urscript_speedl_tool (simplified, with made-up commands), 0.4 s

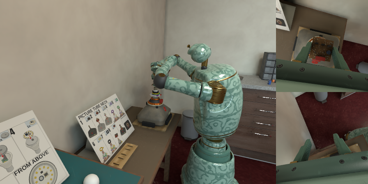R 206 431 1594, 29 87 41, 82 0 -57, 60. L 141 356 1346, -46 86 20, 38 -1 93, 55. Base. Camera 665, 0 30 95, 100 0 0

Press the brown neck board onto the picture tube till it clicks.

right: speedl(in_tool([0.000, 0.000, 0.000, 0.00, 0.00, 0.00]), a=5)
right: rq_move(116)
left: speedl(in_tool([-0.010, -0.001, 0.025, 0.00, 0.00, 0.00]), a=5)
left: rq_move(151)
set_base([0.000, 0.000, 0.000])
